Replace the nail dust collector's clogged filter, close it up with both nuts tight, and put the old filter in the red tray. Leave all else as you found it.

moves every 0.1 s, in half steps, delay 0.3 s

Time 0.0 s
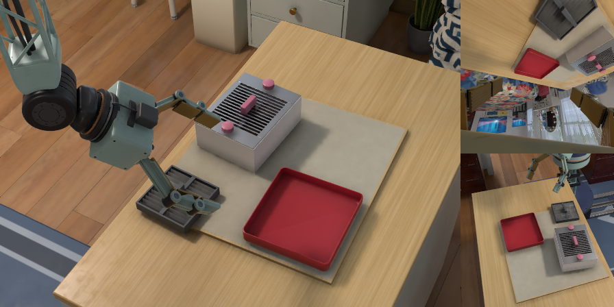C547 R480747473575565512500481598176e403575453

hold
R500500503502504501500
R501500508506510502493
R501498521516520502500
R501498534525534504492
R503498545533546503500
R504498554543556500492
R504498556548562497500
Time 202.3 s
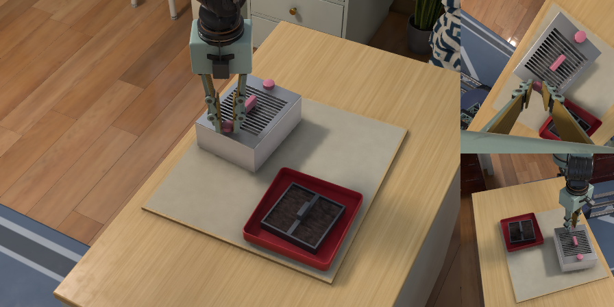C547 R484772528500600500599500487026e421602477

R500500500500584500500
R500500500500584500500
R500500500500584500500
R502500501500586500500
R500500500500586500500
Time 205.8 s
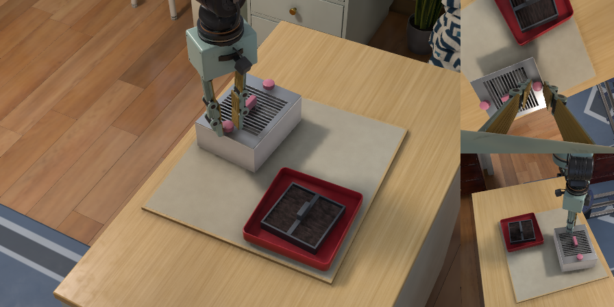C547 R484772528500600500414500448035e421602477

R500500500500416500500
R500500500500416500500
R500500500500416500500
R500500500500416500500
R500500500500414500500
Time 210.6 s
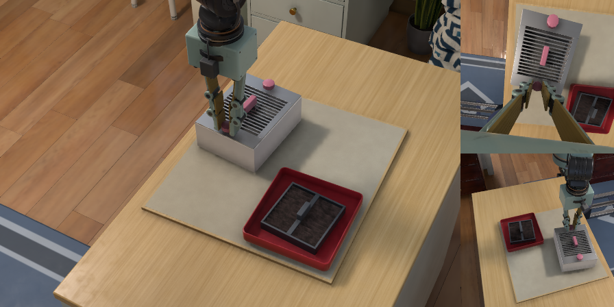C547 R484772528500600500583500444026e421602477

R502500501500586500500
R502500501500586500500
R502500501500584500500
R502500501500584500500
R502500501500584500500
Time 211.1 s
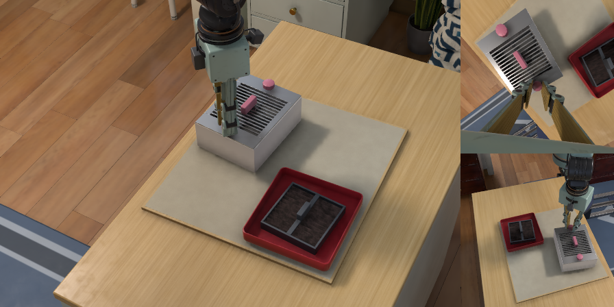C547 R484772528500600500520500402026e421603477

R502500501500586500500
R502500501500586500500
R502500501500584500500
R500500500500584500500
R500500500500584500500
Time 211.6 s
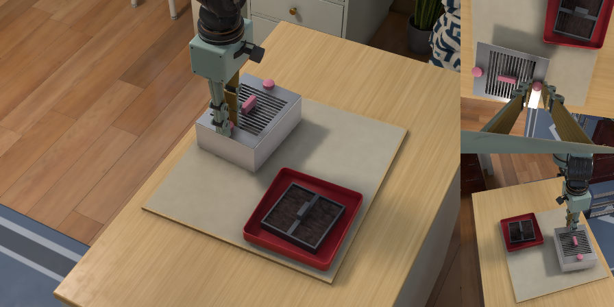C547 R484772528500600500445500416026e421603477

R500500500500586500500
R500500500500586500500
R500500500500584500500
R500500500500584500500
R500500500500584500500
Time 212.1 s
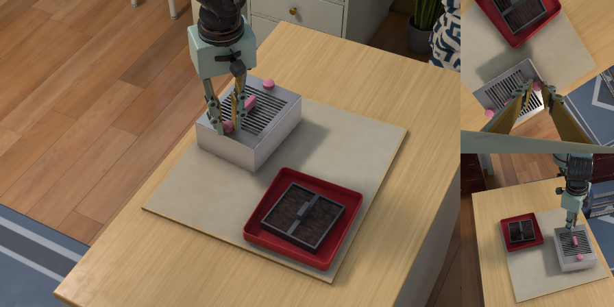C547 R484772528500600500402500479026e421603477

R500500500500584500500
R500500500500566500510
R500500500500534500509
hold
hold
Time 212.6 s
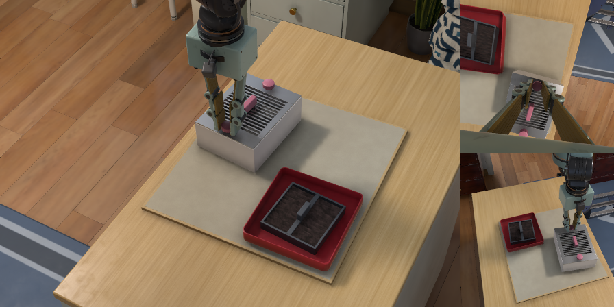C547 R484772528500600500414500552026e421603477

R500500500500480500500
R500500500500448500500
R500500500500424500500
R500500500500416500500
R500500500500414500500
